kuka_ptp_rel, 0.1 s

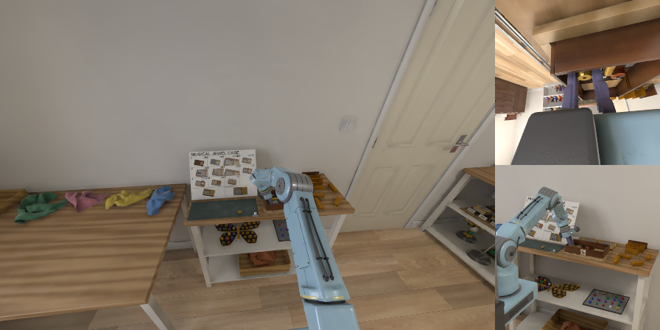R joints 4 63 18 64 -66 76 -83, 717 -29 856, 0 -40 -92, 100 1 -1, 20. Torso joints 525. Base. Camera 29 176 1535, 85 -8 -52, -10 -100 0

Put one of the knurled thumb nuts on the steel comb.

PTP_REL {A1 -0.08, A2 0.24, A3 -0.06, A4 -0.08, A5 -0.01, A6 -0.15, A7 0.17}
GRIP(11.1)
